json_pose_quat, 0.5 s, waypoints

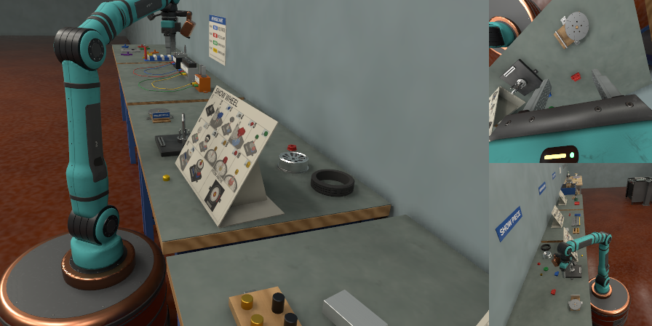R 256 534 314, 1 0 -100, 4 100 0, 79. Base. Camera 583 -1157 535, 0 92 -40, 100 1 4
{"arm": {"position": [0.256, 0.534, 0.314], "rotation": [0.006, 0.021, 1.000, -0.001], "gripper": 0.079}, "base": [0.000, 0.000, 0.000]}

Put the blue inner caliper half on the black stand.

{"arm": {"position": [0.365, 0.439, 0.254], "rotation": [0.093, 0.303, 0.948, -0.032], "gripper": 0.061}}
